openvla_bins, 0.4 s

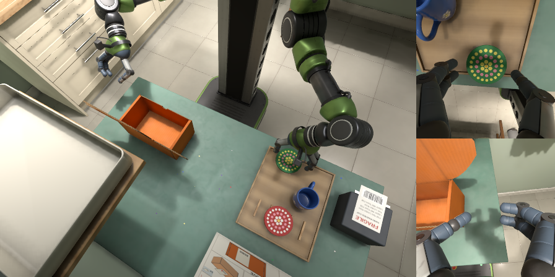R -344 -214 770, -33 85 41, -86 -45 24, 45, tips 0 -32 129, 12 31 131, -12 30 130. L 285 63 717, 5 49 87, -85 -43 29, 95, tips 0 55 146, 12 -57 147, -12 -57 147. Base. Camera 753, -5 -40 -91

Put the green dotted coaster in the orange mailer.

128 128 128 128 128 128 92 128 128 128 128 128 128 128 128 128 129 134 143 139 129 127 193 128 139 127 128 121 127 128 121 127 128 128 128
